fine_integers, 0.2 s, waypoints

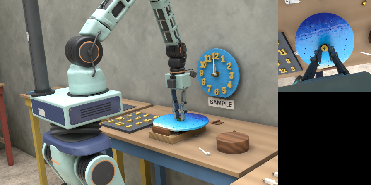R 460 -12 83, 0 0 -100, 8 -100 0, 23. Base. Camera -623 -1126 535, 60 77 -21, 77 -63 -8
45958,-1210,8309,-31360,-1229,9,2321,0,0,0

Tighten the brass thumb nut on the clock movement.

45958,-1209,8209,-30830,6276,54,1759,-5,-23,-1
